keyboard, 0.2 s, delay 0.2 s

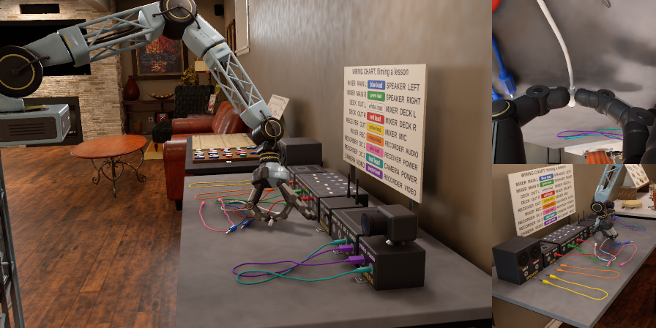R 65 444 1304, 1 90 -44, 97 -12 -23, 4, tips 0 -17 158, 30 119 162, 0 11 160, -30 114 166. Camera 469, -1 20 98, 100 3 0

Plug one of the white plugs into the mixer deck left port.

> x4 thumb 0 1 -1 index 0 -5 3 middle 0 -2 -1 ring 0 -1 1
